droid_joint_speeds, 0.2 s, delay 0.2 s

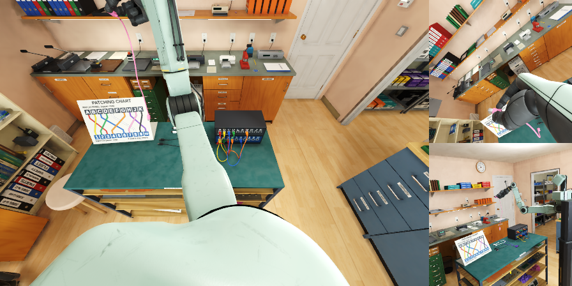R joints -47 80 83 25 -109 93, 471 626 1576, -39 85 -36, 86 20 -47, 0, tips 21 42 149, 21 69 150, 8 54 76, -13 52 68. Torso joints 703. Base. Head 30 52. Camera 94 38 1677, 53 31 -79, 50 -87 0

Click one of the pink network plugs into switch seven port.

[0.46, -0.21, 0.13, 0.53, 0.16, 0.29, 1.00, 0.000, 0.000, 0.000, 0.003, -0.003, 0.000, 0.000, 0.000, 0.000, 0.000, 0.000, 0.000, 0.000, 0.000, 0.000, 0.00, 0.00, 0.00]
